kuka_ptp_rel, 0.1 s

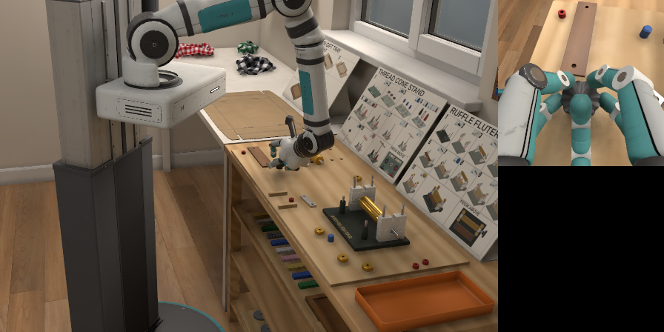R joints -36 67 103 70 58 -24, 268 401 51, -62 53 -57, 73 14 -66, 32, tips 0 -24 146, 23 -8 147, 18 22 149, 11 -15 109, -28 -10 149. Torso joints 767. Base. Camera 838 -1255 792, -35 85 -40, 92 39 3

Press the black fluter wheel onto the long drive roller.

PTP_REL {A1 0.78, A2 -3.90, A3 3.24, A4 0.33, A5 -1.14, A6 1.76}
GRIP(17.2)
